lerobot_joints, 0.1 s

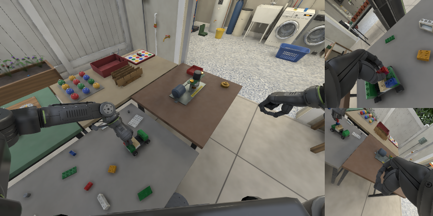R joints 78 108 -73 118 112 -59 -28, 372 -419 1091, 0 0 -100, 82 57 0, 0, tips 14 33 90, 17 42 91, 6 37 57, -8 35 50, -18 34 46. L joints 84 46 -114 96 123 -61 -99, 402 160 870, 0 1 -100, 68 74 1, 11, tips 13 -26 104, 21 -49 105, 5 -50 105, -9 -36 47, -18 -35 43. Torso joints 768. Base. Head -4 49. Camera 130 -7 1435, 66 -5 -75, -7 -100 0
{"right_j1.pos": 77.5, "right_j2.pos": 107.7, "right_j3.pos": -72.8, "right_j4.pos": 117.9, "right_j5.pos": 112.4, "right_j6.pos": -59.5, "right_j7.pos": -27.9, "right_grip.pos": 0, "right_thumb_x.pos": 13.9, "right_thumb_y.pos": 33.3, "right_thumb_z.pos": 89.7, "right_index_x.pos": 17.1, "right_index_y.pos": 42.2, "right_index_z.pos": 91.2, "right_middle_x.pos": 5.6, "right_middle_y.pos": 36.9, "right_middle_z.pos": 57.2, "right_ring_x.pos": -8.4, "right_ring_y.pos": 34.7, "right_ring_z.pos": 50.3, "right_little_x.pos": -18.3, "right_little_y.pos": 34.0, "right_little_z.pos": 45.9, "left_j1.pos": 83.6, "left_j2.pos": 45.5, "left_j3.pos": -114.4, "left_j4.pos": 96.5, "left_j5.pos": 122.8, "left_j6.pos": -61.2, "left_j7.pos": -98.8, "left_grip.pos": 14, "left_thumb_x.pos": 12.8, "left_thumb_y.pos": -25.8, "left_thumb_z.pos": 104.2, "left_index_x.pos": 20.6, "left_index_y.pos": -49.0, "left_index_z.pos": 105.1, "left_middle_x.pos": 4.9, "left_middle_y.pos": -49.6, "left_middle_z.pos": 105.0, "left_ring_x.pos": -8.9, "left_ring_y.pos": -35.6, "left_ring_z.pos": 46.9, "left_little_x.pos": -18.3, "left_little_y.pos": -35.0, "left_little_z.pos": 43.1, "t1.pos": 768.0, "forward.pos": 0.0, "left.pos": 0.0, "turn_left.pos": 0.0, "pan.pos": -4.3, "tilt.pos": 48.8}

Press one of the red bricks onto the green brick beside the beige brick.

{"right_j1.pos": 77.6, "right_j2.pos": 107.6, "right_j3.pos": -72.5, "right_j4.pos": 117.9, "right_j5.pos": 112.4, "right_j6.pos": -59.7, "right_j7.pos": -27.8, "right_grip.pos": 0, "right_thumb_x.pos": 14.4, "right_thumb_y.pos": 34.7, "right_thumb_z.pos": 89.6, "right_index_x.pos": 17.2, "right_index_y.pos": 40.9, "right_index_z.pos": 90.5, "right_middle_x.pos": 5.6, "right_middle_y.pos": 36.9, "right_middle_z.pos": 57.3, "right_ring_x.pos": -8.5, "right_ring_y.pos": 34.8, "right_ring_z.pos": 49.4, "right_little_x.pos": -17.6, "right_little_y.pos": 34.1, "right_little_z.pos": 45.4, "left_j1.pos": 82.9, "left_j2.pos": 44.3, "left_j3.pos": -116.5, "left_j4.pos": 99.3, "left_j5.pos": 121.7, "left_j6.pos": -59.1, "left_j7.pos": -99.2, "left_grip.pos": 0, "left_thumb_x.pos": 14.6, "left_thumb_y.pos": -39.9, "left_thumb_z.pos": 100.0, "left_index_x.pos": 19.0, "left_index_y.pos": -41.7, "left_index_z.pos": 102.4, "left_middle_x.pos": 5.3, "left_middle_y.pos": -42.9, "left_middle_z.pos": 102.0, "left_ring_x.pos": -9.1, "left_ring_y.pos": -35.8, "left_ring_z.pos": 46.5, "left_little_x.pos": -17.7, "left_little_y.pos": -34.2, "left_little_z.pos": 43.8, "t1.pos": 766.3, "forward.pos": -0.1, "left.pos": 0.2, "turn_left.pos": 0.0, "pan.pos": -4.3, "tilt.pos": 48.8}
